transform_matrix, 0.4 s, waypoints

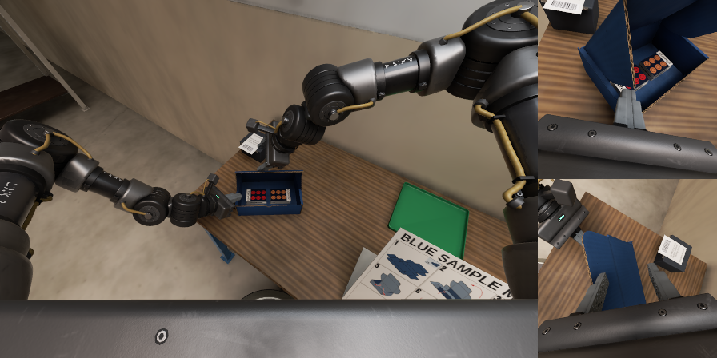R 526 21 267, 33 44 -83, 93 0 37, 62. L 489 112 96, 56 -55 -62, -70 -71 0, 0. Base. Head 0 54. Camera 123 0 711, 59 0 -81, 0 -100 0
right matrix: -0.169 0.927 0.334 0.526 0.898 0.005 0.440 0.021 0.406 0.374 -0.834 0.267; gripper: 0.062
left matrix: 0.439 -0.705 0.558 0.489 -0.435 -0.710 -0.554 0.112 0.786 0.000 -0.618 0.096; gripper: 0.000
base: 0.000 0.000 0.000
head: -0.001 0.944

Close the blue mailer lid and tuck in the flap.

right matrix: -0.206 0.913 0.353 0.496 0.893 0.028 0.448 0.017 0.399 0.408 -0.821 0.238
left matrix: 0.450 -0.687 0.571 0.488 -0.424 -0.727 -0.540 0.108 0.786 0.000 -0.618 0.090
head: -0.004 0.944
